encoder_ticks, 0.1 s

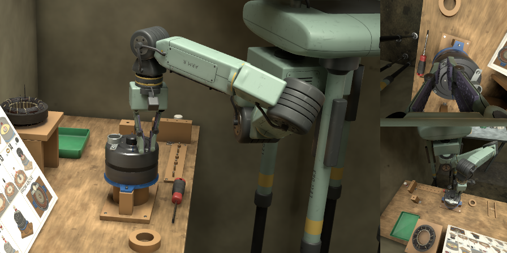R joints -80 113 60 126 53 98 -136, 538 42 181, 0 0 -100, 99 -15 0, 14. Torso joints 598. Base. Camera 954 1372 768, -34 -87 -36, -94 34 6
1133,3338,2731,3482,2656,3161,501,14,598,0,0,2048

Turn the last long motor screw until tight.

1133,3338,2732,3483,2657,3160,502,7,598,0,0,2048
